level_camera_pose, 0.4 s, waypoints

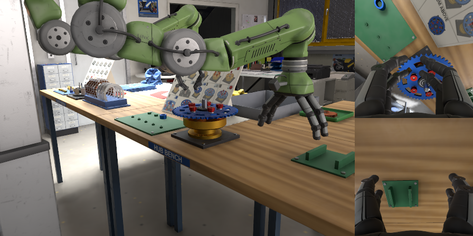R 293 222 731, 0 100 0, -60 0 80, 126, tips 19 -81 143, 18 80 143, -18 81 143, -18 -81 143. L 46 156 1116, 0 100 0, 100 0 -1, 24, tips 18 20 147, 18 -20 147, -18 -20 147, -18 20 146. Base. Camera 1183, -1 25 97, 100 3 0
R573555433500600500440500580126t500500500i500500500m500500500r500500500 L512539529500600500600500499024t500500500i500500500m500500500r500500500 B500500500

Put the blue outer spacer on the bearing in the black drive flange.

Rt500499500i500501500 L493545553500600501596500529025i500499500
